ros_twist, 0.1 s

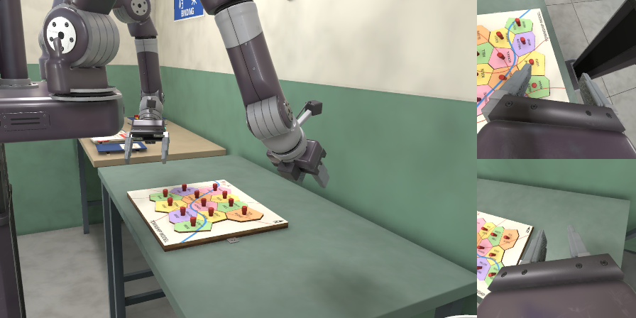R 470 -366 192, 70 33 -64, 43 -90 0, 42. L 246 114 139, -29 -65 -70, -91 42 -1, 94. Base. Camera -36 -1005 431, 45 86 -25, 89 -46 2

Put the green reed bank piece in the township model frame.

right_twist: {linear: {x: 0.000, y: 0.000, z: 0.000}, angular: {x: 0.00, y: 0.00, z: 0.00}}
right_gripper: {position: 0.042}
left_twist: {linear: {x: -0.034, y: 0.011, z: 0.034}, angular: {x: 0.00, y: 0.00, z: 0.00}}
left_gripper: {position: 0.094}
cmd_vel: {linear: {x: 0.000, y: 0.000}, angular: {z: 0.00}}
